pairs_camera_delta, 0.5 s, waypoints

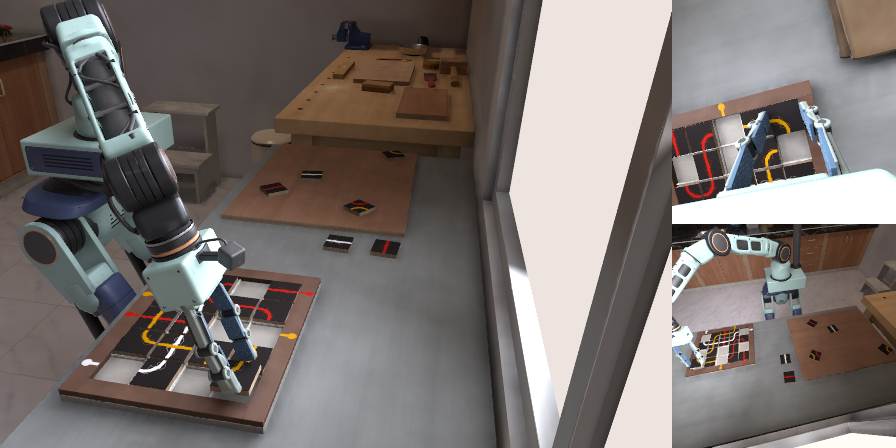R -137 189 750, 32 87 37, -18 44 -88, 54. Base. Camera 573, 2 -89 -45

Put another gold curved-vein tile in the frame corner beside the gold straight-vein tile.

position x=+0 y=+13 z=+6 grip=-6 | base forward=+0 left=+0 turn_left=+0.0
